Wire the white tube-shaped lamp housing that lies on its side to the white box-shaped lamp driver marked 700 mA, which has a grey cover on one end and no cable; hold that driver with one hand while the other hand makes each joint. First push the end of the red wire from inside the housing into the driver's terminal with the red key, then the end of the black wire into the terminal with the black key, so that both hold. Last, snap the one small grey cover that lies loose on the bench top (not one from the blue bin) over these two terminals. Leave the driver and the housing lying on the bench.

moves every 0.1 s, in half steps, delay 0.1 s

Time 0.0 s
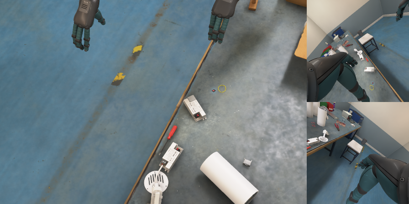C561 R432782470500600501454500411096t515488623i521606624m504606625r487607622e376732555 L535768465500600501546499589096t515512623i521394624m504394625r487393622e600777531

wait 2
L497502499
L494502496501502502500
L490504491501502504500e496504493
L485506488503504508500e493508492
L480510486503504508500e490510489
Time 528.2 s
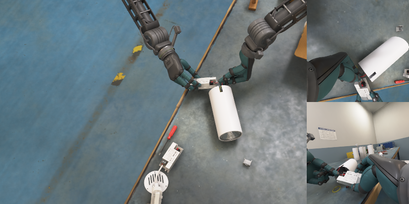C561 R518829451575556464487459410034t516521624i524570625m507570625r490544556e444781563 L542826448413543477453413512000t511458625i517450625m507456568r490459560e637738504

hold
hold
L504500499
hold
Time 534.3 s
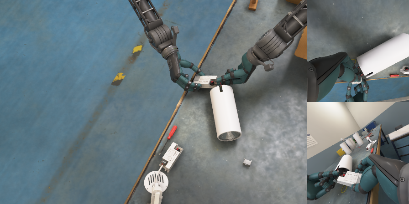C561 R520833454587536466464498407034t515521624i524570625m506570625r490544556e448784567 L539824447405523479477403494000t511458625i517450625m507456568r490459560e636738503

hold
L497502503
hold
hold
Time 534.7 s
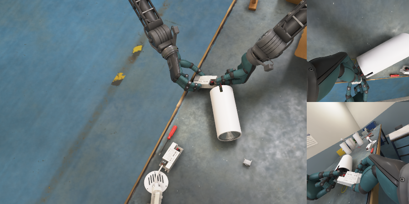C561 R520833454587536466464498407034t515521624i524570625m506570625r490544556e448784567 L539824447405523479477403494000t511458625i517450625m507456568r490459560e636738503

L499500503
L502498499
L504498499
L504498499
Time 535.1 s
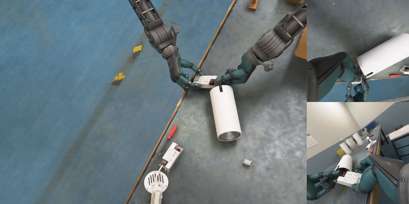C561 R520833454587536466464498407034t515521624i524570625m506570625r490544556e448784567 L539824447405523479477403494000t511458625i517450625m507456568r490459560e636738503

hold
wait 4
L498500501
L497500499
hold
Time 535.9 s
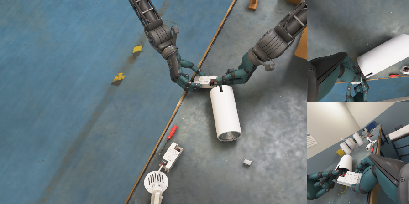C561 R520833454587536466464498407034t515521624i524570625m506570625r490544556e448784567 L539824446405523479477403494000t511458625i517450625m507456568r490459560e636737503

L497500499
hold
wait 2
L499502503
hold
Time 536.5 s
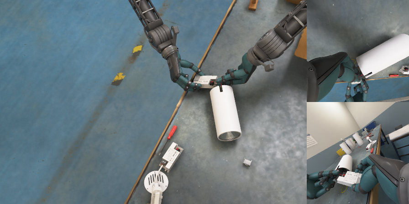C561 R520833454587536466464498407034t515521624i524570625m506570625r490544556e448784567 L539824446405523479477403494000t511458625i517450625m507456568r490459560e636738503

L497504503
L494504502
L494504502
L494502502
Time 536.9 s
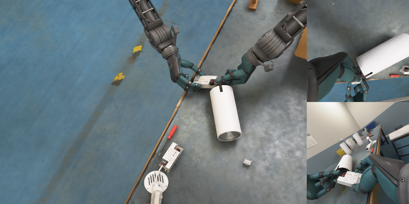C561 R520833454587536466464498407034t515521624i524570625m506570625r490544556e448784567 L538824446405523479477403494000t511458625i517450625m507456568r490459560e636738503

L495502504
hold
hold
hold
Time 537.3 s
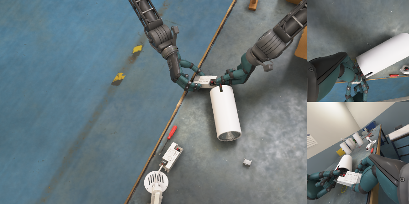C561 R520833454587536466464498407034t515521624i524570625m506570625r490544556e448784567 L538824447405523479477403494000t511458625i517450625m507456568r490459560e636738503

hold
Rt505538486i498480493 L500500500
L502498499
L504496501
L506494500
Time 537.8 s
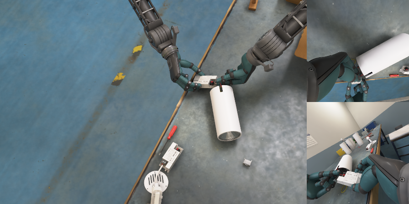C561 R520833454587536466464498407034t516521624i525570625m507570625r490544556e448784567 L539824446405523479477403494000t511458625i517450625m507456568r490459560e636738503

hold
hold
hold
hold
hold
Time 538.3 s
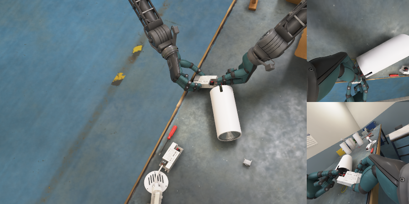C561 R520833454587536466464498407034t516521624i525570625m507570625r490544556e448784567 L539823446405523479477403494000t511458625i517450625m507456568r490459560e636737503

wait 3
R502498499503496495500 L500498500501500502500
R501498497508492491500 L502496499
R498498494511490488500 L502494499501500504500
R496498495512488485500 L500490500501500504500
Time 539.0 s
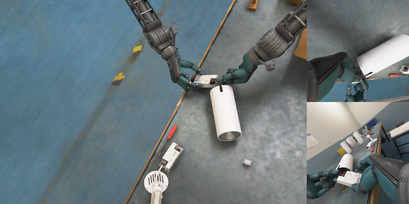C561 R521833454590533471468504405034t516521624i525570625m507570625r490544556e444781562 L540823446405522479479402494000t511458625i517450625m507456568r490459560e637737503

R499498496513486483500 L500490500501500504500
R498498494514484485500 L500490500502500506500
R498498494514484485500 L502492499
R499498496512486485500 L503494501501500504500
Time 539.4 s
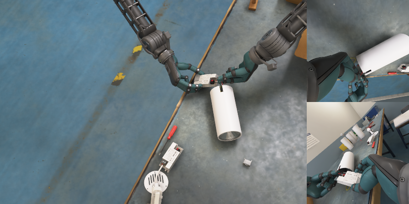C561 R520832454596524483479515404034t516521624i525570625m507570625r490544556e438771549 L540821446404519479482402492000t511458625i517450625m507456568r490459560e637736504

R501500497511488488500 L501494502501500504500
R501498497509490490500 L501494502
R499498498506494494500 L500496500501500502500
hold
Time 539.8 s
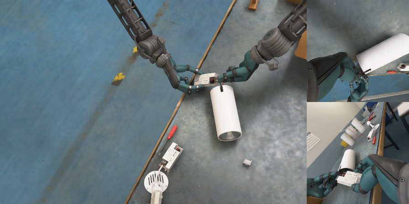C561 R520831453598518490486523404034t516521624i525570625m507570625r490544556e439766543 L540819447404518480484402492000t511458625i517450625m507456568r490459560e638735504

L500500500
hold
hold
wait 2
L502502499
